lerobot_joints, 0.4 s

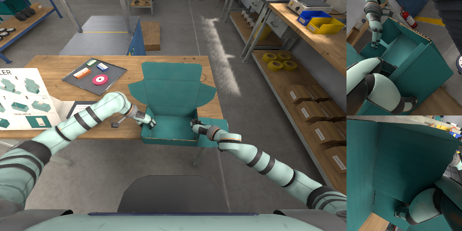R joints 12 42 -43 118 16 -31 -34, 432 -114 855, 87 -1 -49, 2 100 0, 0, tips 10 31 104, 18 40 105, 4 41 104. L joints 36 45 -43 99 104 -78 -31, 408 130 838, 0 0 -100, 5 100 0, 21, tips 13 -23 103, 17 -56 104, 4 -57 104. Torso joints 288. Base. Head 0 52. Camera 105 1 1403, 55 0 -83, 0 -100 0
{"right_j1.pos": 11.5, "right_j2.pos": 42.5, "right_j3.pos": -42.7, "right_j4.pos": 117.7, "right_j5.pos": 16.1, "right_j6.pos": -30.9, "right_j7.pos": -34.2, "right_grip.pos": 0, "right_thumb_x.pos": 10.3, "right_thumb_y.pos": 31.0, "right_thumb_z.pos": 103.8, "right_index_x.pos": 17.6, "right_index_y.pos": 39.8, "right_index_z.pos": 104.7, "right_middle_x.pos": 4.3, "right_middle_y.pos": 40.7, "right_middle_z.pos": 103.8, "left_j1.pos": 36.1, "left_j2.pos": 44.6, "left_j3.pos": -43.3, "left_j4.pos": 98.6, "left_j5.pos": 104.3, "left_j6.pos": -78.1, "left_j7.pos": -30.5, "left_grip.pos": 26, "left_thumb_x.pos": 13.2, "left_thumb_y.pos": -23.0, "left_thumb_z.pos": 103.2, "left_index_x.pos": 17.4, "left_index_y.pos": -55.5, "left_index_z.pos": 104.2, "left_middle_x.pos": 4.0, "left_middle_y.pos": -57.4, "left_middle_z.pos": 104.0, "t1.pos": 287.6, "forward.pos": 0.0, "left.pos": 0.0, "turn_left.pos": 0.0, "pan.pos": 0.0, "tilt.pos": 52.0}

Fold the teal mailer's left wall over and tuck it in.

{"right_j1.pos": 11.3, "right_j2.pos": 42.1, "right_j3.pos": -42.6, "right_j4.pos": 116.7, "right_j5.pos": 15.0, "right_j6.pos": -29.5, "right_j7.pos": -34.9, "right_grip.pos": 0, "right_thumb_x.pos": 17.9, "right_thumb_y.pos": 64.7, "right_thumb_z.pos": 84.0, "right_index_x.pos": 14.2, "right_index_y.pos": 16.8, "right_index_z.pos": 90.8, "right_middle_x.pos": 4.0, "right_middle_y.pos": 31.7, "right_middle_z.pos": 98.8, "left_j1.pos": 35.3, "left_j2.pos": 44.0, "left_j3.pos": -43.3, "left_j4.pos": 97.0, "left_j5.pos": 104.0, "left_j6.pos": -77.5, "left_j7.pos": -32.6, "left_grip.pos": 0, "left_thumb_x.pos": 14.6, "left_thumb_y.pos": -39.0, "left_thumb_z.pos": 98.8, "left_index_x.pos": 17.4, "left_index_y.pos": -46.5, "left_index_z.pos": 102.0, "left_middle_x.pos": 4.0, "left_middle_y.pos": -51.9, "left_middle_z.pos": 102.8, "t1.pos": 287.1, "forward.pos": 0.1, "left.pos": -0.1, "turn_left.pos": 0.0, "pan.pos": -0.1, "tilt.pos": 51.9}
